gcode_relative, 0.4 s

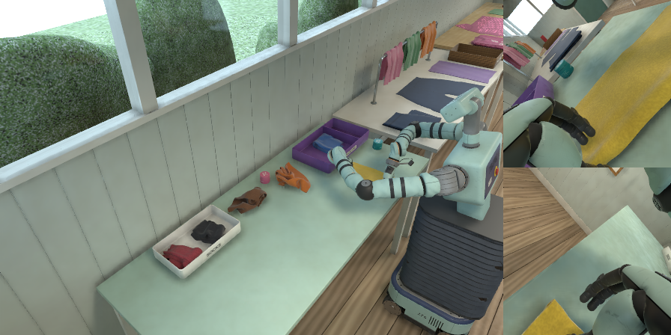R 362 115 34, 0 0 -100, 0 100 0, 39, tips 12 14 104, 18 65 105, 3 66 105. L 585 116 34, 0 -10 -100, 0 100 -10, 35, tips 12 -16 105, 18 -63 106, 4 -63 106. Base. Camera -105 1631 1267, 54 -59 -59, -76 -65 -5

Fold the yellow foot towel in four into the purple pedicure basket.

T1 G91 G1 X-0.4 Y-0.1 Z30.9 A0.9 B0.4 C0.0 S48.7
T1 M100 (thumb) 0.9 -1.4 0.0
T1 M100 (index) 0.0 1.5 0.0
T1 M100 (middle) 0.0 0.6 0.0
T2 G91 G1 X-0.1 Y0.3 Z30.1 A0.4 B0.3 C0.0 S47.1
T2 M100 (thumb) -0.1 2.0 0.0
T2 M100 (index) 0.0 -2.2 0.1
T2 M100 (middle) 0.0 -2.0 0.0
